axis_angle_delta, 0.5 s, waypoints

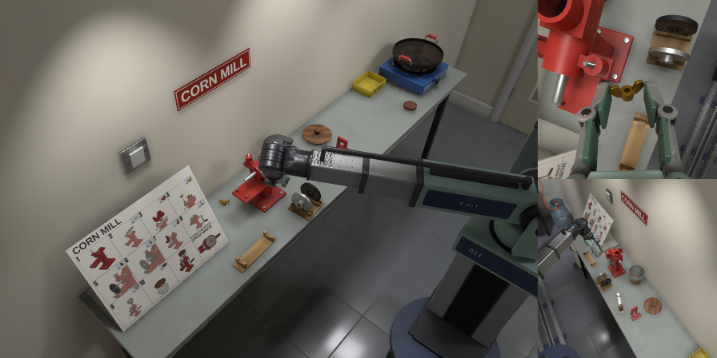R 296 -656 201, -41 -25 -88, -31 94 -12, 36. Base. Camera 1062 -35 1275, -51 -44 -74, -65 76 0

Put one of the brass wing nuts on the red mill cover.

position: -1.5 -11.2 5.1; rotation: -0.24 0.97 0.08 37.3; gripper: 3.4
base: 0.0 0.0 0.0
